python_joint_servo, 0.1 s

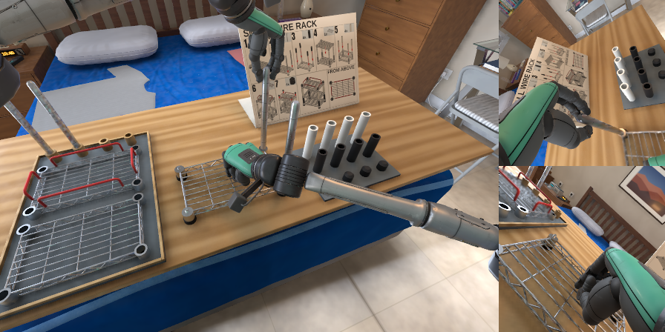R joints 65 28 -82 99 -159 35 -134, 524 99 233, 28 28 -92, 64 66 40, 0, tips 21 44 80, 17 51 125, 6 44 74, -10 40 66, -22 38 60. L joints 110 24 -93 68 97 -60 3, 640 26 445, -1 1 -100, -74 67 1, 13, tips 15 -32 124, 25 -62 126, 6 -58 125, -9 -40 58, -22 -40 53. Torso joints 231. Base. Head 6 39. Camera 143 8 682, 68 8 -73, 10 -100 -1
right.servo_j([1.136, 0.491, -1.433, 1.736, -2.768, 0.615, -2.342])
right.gripper.move(0.000)
right.move_thumb(0.021, 0.044, 0.080)
right.move_index(0.017, 0.051, 0.125)
right.move_middle(0.006, 0.044, 0.074)
right.move_ring(-0.010, 0.040, 0.066)
right.move_little(-0.022, 0.038, 0.060)
left.servo_j([1.911, 0.420, -1.616, 1.193, 1.695, -1.041, 0.048])
left.gripper.move(0.013)
left.move_thumb(0.015, -0.032, 0.124)
left.move_index(0.025, -0.062, 0.126)
left.move_middle(0.006, -0.058, 0.125)
left.move_ring(-0.009, -0.040, 0.058)
left.move_little(-0.022, -0.040, 0.053)
torso.move(0.231)
base.move(0.000, 0.000, 0.000)
head.move(0.099, 0.684)

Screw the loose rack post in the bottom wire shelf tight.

right.servo_j([1.127, 0.479, -1.450, 1.702, -2.764, 0.609, -2.349])
right.move_thumb(0.021, 0.044, 0.081)
right.move_index(0.017, 0.050, 0.125)
right.move_middle(0.006, 0.044, 0.075)
left.servo_j([2.020, 0.389, -1.774, 1.291, 1.500, -1.049, 0.651])
left.gripper.move(0.023)
left.move_thumb(0.015, -0.028, 0.124)
left.move_index(0.024, -0.067, 0.126)
left.move_middle(0.006, -0.065, 0.125)
left.move_ring(-0.010, -0.040, 0.062)
left.move_little(-0.021, -0.040, 0.054)
